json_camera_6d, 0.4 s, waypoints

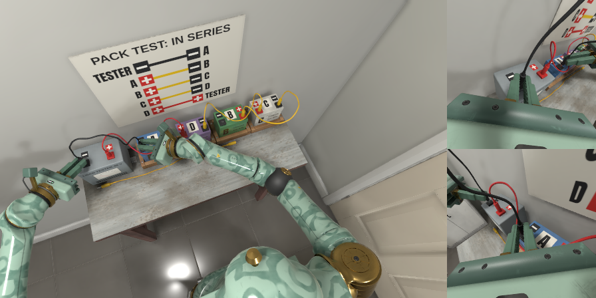R -265 -15 843, -89 -6 44, 26 -88 39, 11. L -450 42 799, 29 -62 73, 94 33 -10, 10. Base. Camera 922, 4 -40 -92
{"right": {"position": [-0.265, -0.015, 0.843], "rotation": [-0.367, -0.463, -0.807, 0.257, -0.884, 0.391], "gripper": 0.011}, "left": {"position": [-0.450, 0.042, 0.799], "rotation": [0.180, -0.713, -0.677, 0.939, 0.330, -0.098], "gripper": 0.010}, "base": [0.000, 0.000, 0.000]}

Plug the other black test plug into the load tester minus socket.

{"right": {"position": [-0.266, -0.010, 0.856], "rotation": [-0.389, -0.468, -0.794, 0.256, -0.882, 0.395], "gripper": 0.000}, "left": {"position": [-0.450, 0.046, 0.811], "rotation": [0.181, -0.730, -0.659, 0.939, 0.327, -0.104], "gripper": 0.000}, "base": [0.000, 0.000, 0.000]}
